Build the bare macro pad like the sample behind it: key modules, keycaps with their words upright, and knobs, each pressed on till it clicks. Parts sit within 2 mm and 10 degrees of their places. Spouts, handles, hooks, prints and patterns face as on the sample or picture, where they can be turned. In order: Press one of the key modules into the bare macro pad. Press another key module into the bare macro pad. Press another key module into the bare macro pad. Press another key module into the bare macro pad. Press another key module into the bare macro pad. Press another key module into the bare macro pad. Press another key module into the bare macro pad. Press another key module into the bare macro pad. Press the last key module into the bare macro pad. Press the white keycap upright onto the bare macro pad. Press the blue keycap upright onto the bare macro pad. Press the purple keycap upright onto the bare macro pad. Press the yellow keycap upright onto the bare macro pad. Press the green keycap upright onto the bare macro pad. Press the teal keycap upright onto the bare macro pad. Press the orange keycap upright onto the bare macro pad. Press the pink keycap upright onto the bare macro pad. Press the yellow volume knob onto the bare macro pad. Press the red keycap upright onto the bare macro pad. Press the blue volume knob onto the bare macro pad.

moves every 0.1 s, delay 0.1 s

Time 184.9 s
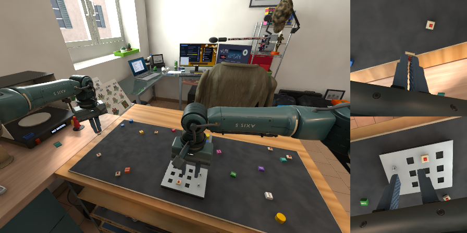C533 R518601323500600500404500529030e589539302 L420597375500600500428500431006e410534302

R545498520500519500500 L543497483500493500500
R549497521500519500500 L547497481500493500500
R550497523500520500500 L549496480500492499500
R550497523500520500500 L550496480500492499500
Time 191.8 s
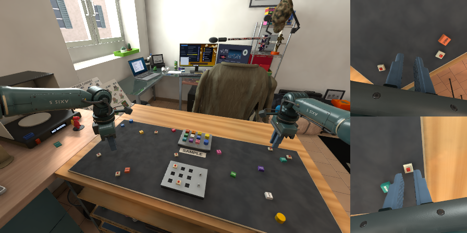C533 R615611367500600500521500598018e605547293 L441601355500600500542500409019e401526295

L459517508500482501500
L469519507501482501500
L482518504501486501500
L491514502500491500500e502502502
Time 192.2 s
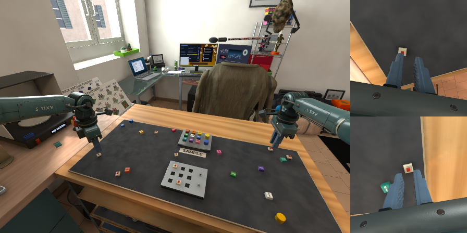C533 R615611367500600500521500598018e605547293 L421609359500600500567500426019e396532292

L497508501500496500500e502501502
Le501500501
hold
L501499500
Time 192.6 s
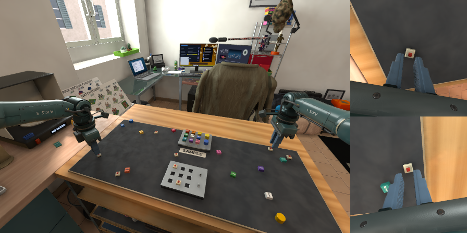C533 R615611367500600500521500598018e605547293 L420612359500600500571500430019e397532293

R500501500 L501500500500500500500
R500507500 L501505500500499500500
R500512500500501500500 L501509499500498500500
R500513500 L501510500
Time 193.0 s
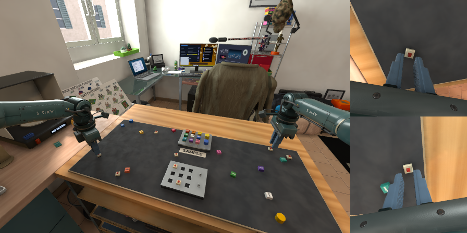C533 R615612367500600500521500598018e605547293 L420612360500600500572500430019e397532293

R500510500 L501507500
hold
L500501500
R500500500500500500482 L500500500500500500482
